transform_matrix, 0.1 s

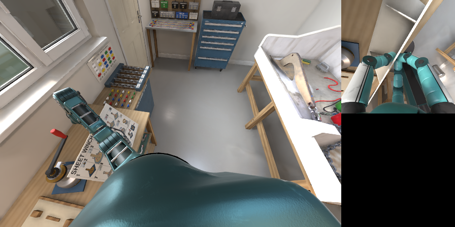R 525 267 257, -12 -22 -97, -45 -86 25, 1, tips 0 -13 153, 6 3 152, -6 4 151. Base. Camera 98 -24 832, 53 -19 -83, -33 -94 0
matrix: 0.888 -0.446 -0.115 0.525 -0.460 -0.860 -0.222 0.267 0.000 0.250 -0.968 0.257; gripper: 0.001; thumb: 0.000 -0.013 0.153; index: 0.006 0.003 0.152; middle: -0.006 0.004 0.151
base: 0.000 0.000 0.000

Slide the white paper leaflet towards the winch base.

matrix: 0.887 -0.447 -0.118 0.506 -0.462 -0.859 -0.220 0.278 -0.003 0.250 -0.968 0.257; gripper: 0.000; thumb: 0.000 -0.002 0.147; index: -0.007 -0.004 0.144; middle: 0.005 -0.003 0.144
